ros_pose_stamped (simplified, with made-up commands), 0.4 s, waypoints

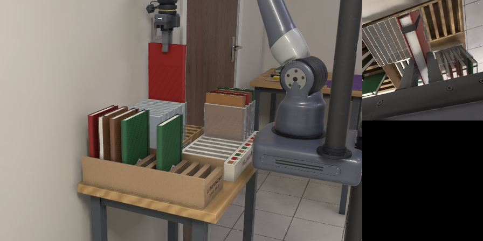R 569 -120 369, 0 0 -100, 0 -100 0, 17. Base. Camera -142 1338 564, 39 -88 -28, -91 -41 2
pose: {position: {x: 0.5688, y: -0.1196, z: 0.3694}, orientation: {x: -1.000, y: 0.002, z: 0.001, w: 0.001}}
gripper: {position: 0.0169}
base: {forward: 0.0000, left: 0.0000, turn_left: 0.000}

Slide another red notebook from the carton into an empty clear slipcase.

pose: {position: {x: 0.5693, y: -0.1194, z: 0.2658}, orientation: {x: -1.000, y: 0.002, z: 0.001, w: 0.001}}
gripper: {position: 0.0124}
base: {forward: 0.0000, left: 0.0001, turn_left: 0.000}
